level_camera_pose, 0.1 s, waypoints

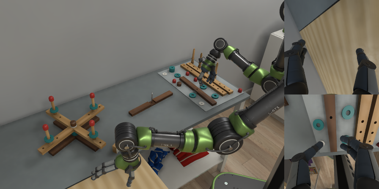R 380 919 1294, 0 100 -1, 85 0 52, 44, tips 0 -31 146, 12 30 147, -12 30 147. L -107 881 601, -53 85 -6, 84 53 9, 126, tips 0 75 145, 12 -74 147, -12 -74 147. Base. Camera 1033, 0 62 79, 100 -1 0
R595730573500600499585500552044t500500500i500500500m500500500 L473720400447585494584553509126t500500500i500500500m500500500 B500500500

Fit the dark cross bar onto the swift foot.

R595744574500600500585500552044 L473720400448585495585553508126
